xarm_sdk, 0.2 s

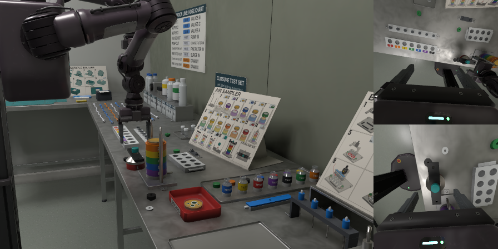R 364 26 114, 0 -1 -100, 100 -8 0, 90. L 435 272 366, 0 0 -100, 0 -100 0, 110. Base. Camera 22 -1150 454, 42 88 -23, 90 -43 1
right.set_servo_cartesian([364.0, 25.7, 113.8, -180.0, 0.4, 85.3])
right.set_gripper_position(696)
left.set_servo_cartesian([434.9, 271.8, 365.6, 179.9, 0.1, 0.0])
left.set_gripper_position(850)
base.move(0.0, 0.0, 0.0)

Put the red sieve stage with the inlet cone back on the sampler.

right.set_servo_cartesian([363.8, 29.6, 105.2, -180.1, 0.1, 85.4])
left.set_servo_cartesian([434.9, 271.7, 365.5, 179.9, 0.1, 0.0])
base.move(-0.2, 0.1, 0.0)
